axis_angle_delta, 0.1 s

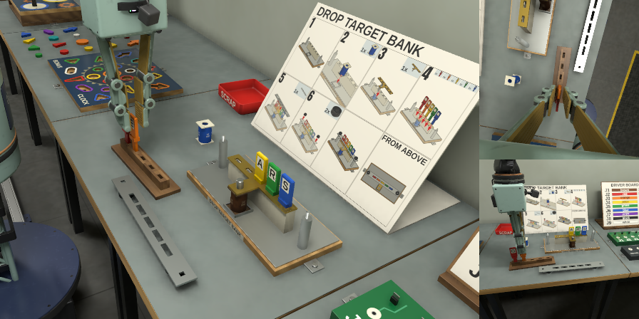R 320 -469 101, 0 0 -100, -100 -8 0, 22. Base. Camera 81 -1218 506, 45 71 -54, 86 -51 6

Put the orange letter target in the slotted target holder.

position: 0.0 0.0 0.0; gripper: 2.7
base: 0.0 0.0 0.0
